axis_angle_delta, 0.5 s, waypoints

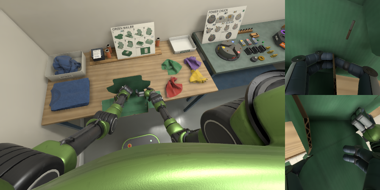R 554 -76 895, 61 70 -37, -59 71 38, 47, tips 0 -33 130, 12 32 131, -12 31 131. L 508 98 798, 9 4 -99, -13 99 3, 0, tips 0 10 124, 12 -6 124, -12 -4 126. Base. Camera 88 -13 1787, 41 -9 -91, -21 -98 0

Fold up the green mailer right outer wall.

right position: 0.5 -7.2 -0.1; rotation: -0.16 0.99 0.00 1.7; gripper: 7.1; thumb: 0.0 -1.2 1.7; index: 0.0 1.1 1.5; middle: 0.0 1.2 1.4
left position: -0.1 -0.2 -1.0; rotation: 0.85 -0.44 -0.29 0.5; thumb: 0.0 -0.9 -0.3; index: 0.0 0.3 0.1; middle: 0.0 0.2 -0.2
base: 0.0 0.0 0.0
